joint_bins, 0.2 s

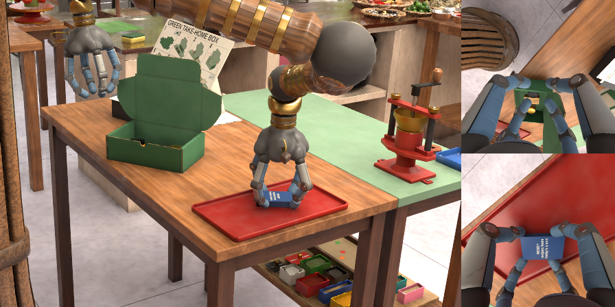R joints 62 76 -118 111 65 -70 -31, 559 -301 23, 0 0 -100, 4 100 0, 78, tips 0 -49 178, 49 -2 178, -2 48 178, -51 2 178. L joints 78 85 -110 134 74 -69 -49, 476 300 167, 6 -16 -98, 29 95 -14, 50, tips 0 35 179, 35 0 179, 0 -35 179, -34 0 179. Torso joints 414. Base. Camera -630 -1225 724, 69 63 -37, 68 -73 4

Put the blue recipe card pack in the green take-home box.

129 132 133 134 132 124 130 82 128 128 128 128 128 128 128 128 128 128 128 128 128 128 128 128 128 128 128 66 128 128 128 128 128 128 128 128 128 128 128 128 128 128 128 128
